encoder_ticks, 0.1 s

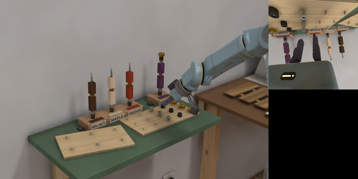R joints 51 40 43 103 -2 14 -48, 651 -147 970, 63 21 -75, -33 94 -1, 27. Torso joints 493. Base. Camera -316 831 1598, 70 -60 -39, -64 -77 1
2627,2506,2535,3222,2029,2202,1504,27,493,0,0,2048

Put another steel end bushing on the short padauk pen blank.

2640,2512,2542,3224,2026,2204,1496,27,493,0,0,2048
